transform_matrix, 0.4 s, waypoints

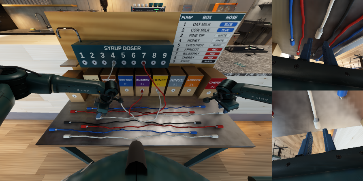R 456 -532 851, 4 -50 -86, 99 10 -1, 26. L 421 219 851, -6 49 -87, -99 -12 0, 26. Base. Head 0 41. Camera 113 0 1303, 75 0 -66, 0 -100 0
right matrix: -0.093 0.995 0.044 0.456 0.858 0.103 -0.503 -0.532 -0.504 -0.009 -0.863 0.851; gripper: 0.026
left matrix: 0.107 -0.993 -0.057 0.421 -0.862 -0.122 0.492 0.219 -0.495 -0.004 -0.869 0.851; gripper: 0.026
base: 0.000 0.000 0.000
head: 0.001 0.721

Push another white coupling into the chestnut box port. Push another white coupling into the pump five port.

right matrix: -0.057 0.998 0.012 0.458 0.859 0.055 -0.509 -0.530 -0.509 -0.019 -0.861 0.815
left matrix: 0.044 -0.999 -0.011 0.421 -0.868 -0.044 0.495 0.217 -0.495 -0.012 -0.869 0.815
